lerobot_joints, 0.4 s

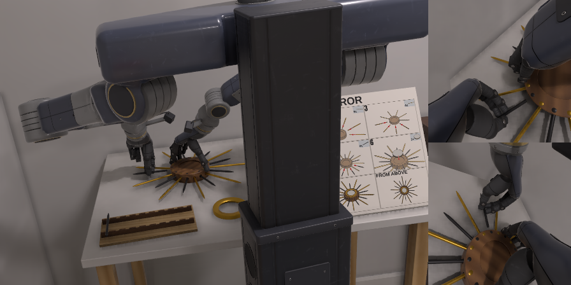R joints 3 85 -124 68 67 -25 47, 543 83 832, -1 1 -100, 73 68 0, 96, tips 15 -18 120, 21 110 122, 4 110 124, -12 104 122, -28 99 105. L joints 44 72 -103 77 58 -52 37, 562 205 828, -19 3 -98, -97 14 20, 2, tips 15 -39 124, 24 -55 125, 6 -55 124, -10 -42 56, -22 -42 51. Torso joints 602. Base. Camera -773 248 1479, 90 -17 -40, -22 -97 -9
{"right_j1.pos": 2.7, "right_j2.pos": 85.0, "right_j3.pos": -124.0, "right_j4.pos": 68.1, "right_j5.pos": 67.4, "right_j6.pos": -24.5, "right_j7.pos": 46.8, "right_grip.pos": 100, "right_thumb_x.pos": 15.3, "right_thumb_y.pos": -18.1, "right_thumb_z.pos": 120.4, "right_index_x.pos": 21.2, "right_index_y.pos": 110.5, "right_index_z.pos": 122.2, "right_middle_x.pos": 3.8, "right_middle_y.pos": 109.8, "right_middle_z.pos": 123.8, "right_ring_x.pos": -12.3, "right_ring_y.pos": 104.4, "right_ring_z.pos": 121.8, "right_little_x.pos": -27.9, "right_little_y.pos": 99.3, "right_little_z.pos": 104.9, "left_j1.pos": 43.6, "left_j2.pos": 71.8, "left_j3.pos": -103.1, "left_j4.pos": 77.1, "left_j5.pos": 58.5, "left_j6.pos": -52.1, "left_j7.pos": 37.3, "left_grip.pos": 2, "left_thumb_x.pos": 15.2, "left_thumb_y.pos": -38.7, "left_thumb_z.pos": 123.7, "left_index_x.pos": 24.0, "left_index_y.pos": -55.2, "left_index_z.pos": 124.9, "left_middle_x.pos": 6.4, "left_middle_y.pos": -55.4, "left_middle_z.pos": 124.4, "left_ring_x.pos": -9.9, "left_ring_y.pos": -42.4, "left_ring_z.pos": 55.9, "left_little_x.pos": -22.0, "left_little_y.pos": -41.6, "left_little_z.pos": 50.8, "t1.pos": 602.3, "forward.pos": 0.0, "left.pos": 0.0, "turn_left.pos": 0.0}

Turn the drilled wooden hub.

{"right_j1.pos": 2.6, "right_j2.pos": 84.7, "right_j3.pos": -124.3, "right_j4.pos": 67.8, "right_j5.pos": 67.8, "right_j6.pos": -24.2, "right_j7.pos": 46.0, "right_grip.pos": 100, "right_thumb_x.pos": 10.8, "right_thumb_y.pos": 1.7, "right_thumb_z.pos": 124.3, "right_index_x.pos": 20.8, "right_index_y.pos": 95.5, "right_index_z.pos": 127.6, "right_middle_x.pos": 3.9, "right_middle_y.pos": 103.3, "right_middle_z.pos": 124.7, "right_ring_x.pos": -11.6, "right_ring_y.pos": 100.7, "right_ring_z.pos": 122.6, "right_little_x.pos": -27.9, "right_little_y.pos": 99.3, "right_little_z.pos": 104.8, "left_j1.pos": 49.9, "left_j2.pos": 66.7, "left_j3.pos": -105.5, "left_j4.pos": 84.7, "left_j5.pos": 40.3, "left_j6.pos": -45.0, "left_j7.pos": 47.2, "left_grip.pos": 0, "left_thumb_x.pos": 16.2, "left_thumb_y.pos": -49.0, "left_thumb_z.pos": 120.3, "left_index_x.pos": 22.7, "left_index_y.pos": -50.2, "left_index_z.pos": 122.9, "left_middle_x.pos": 6.0, "left_middle_y.pos": -50.6, "left_middle_z.pos": 122.1, "left_ring_x.pos": -10.0, "left_ring_y.pos": -42.6, "left_ring_z.pos": 55.7, "left_little_x.pos": -21.5, "left_little_y.pos": -41.7, "left_little_z.pos": 51.0, "t1.pos": 602.2, "forward.pos": 0.1, "left.pos": -0.2, "turn_left.pos": 0.0}
